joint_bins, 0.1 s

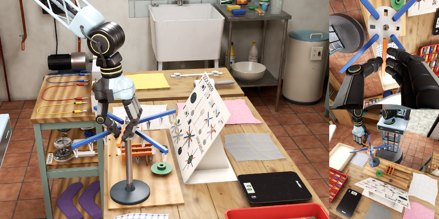R joints -54 13 -70 124 16 47 -12, 552 -91 1094, 10 -3 -99, 96 -25 11, 6, tips 0 -15 175, 30 15 177, 0 15 177, -30 14 177. Torso joints 492. Camera 499 -1281 1714, 14 90 -42, 99 -15 0

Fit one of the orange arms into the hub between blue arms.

130 129 130 129 130 126 126 0 128 128 128 128 128 128 128 128 128 128 128 128 128
